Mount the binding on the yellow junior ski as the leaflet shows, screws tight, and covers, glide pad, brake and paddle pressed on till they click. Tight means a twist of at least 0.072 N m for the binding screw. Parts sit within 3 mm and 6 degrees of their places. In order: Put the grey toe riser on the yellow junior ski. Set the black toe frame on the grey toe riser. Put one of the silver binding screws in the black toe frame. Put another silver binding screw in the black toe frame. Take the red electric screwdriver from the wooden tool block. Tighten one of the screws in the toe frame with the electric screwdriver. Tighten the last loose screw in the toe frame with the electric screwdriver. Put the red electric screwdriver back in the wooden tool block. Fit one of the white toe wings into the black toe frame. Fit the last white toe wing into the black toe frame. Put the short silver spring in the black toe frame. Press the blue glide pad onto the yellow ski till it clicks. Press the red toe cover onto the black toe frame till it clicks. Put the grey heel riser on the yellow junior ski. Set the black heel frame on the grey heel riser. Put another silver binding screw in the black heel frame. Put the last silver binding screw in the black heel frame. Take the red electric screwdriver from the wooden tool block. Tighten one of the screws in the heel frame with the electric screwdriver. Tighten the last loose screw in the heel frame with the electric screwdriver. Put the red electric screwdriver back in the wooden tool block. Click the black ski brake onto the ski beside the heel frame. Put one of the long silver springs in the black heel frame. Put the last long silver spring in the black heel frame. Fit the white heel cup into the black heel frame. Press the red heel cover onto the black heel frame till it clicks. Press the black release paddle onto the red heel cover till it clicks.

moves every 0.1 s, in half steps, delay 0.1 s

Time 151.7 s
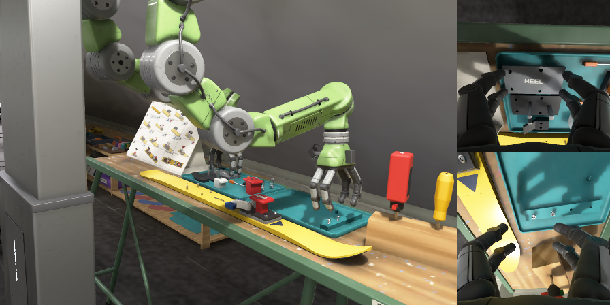C511 R569576488506599488584501555071t518452647i518538640m482539642r482462640e498527460 L501587614500600500564500423094t518555647i518445647m482445647r482555647e447511560

Rt500509491i500489496m500490494r500511496
Rt500510488i500490499m500490498r500510499
Rt500511489i500487499m500488499r500512499
Rt500509493i500494500m500489500r500506500
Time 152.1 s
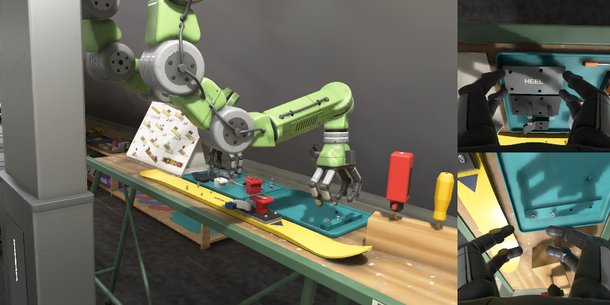C511 R569576488506599488584501555045t518464637i518525631m482526631r482475631e498527460 L501587614500600500564500423094t518555647i518445647m482445647r482555647e447511560

Rt500507497i500495500m500495500r500505500
Rt500507499i500497500m500496500r500504500
Rt500510500 L498502498
Rt500502499i500496498m500496498r500504498 L498506498
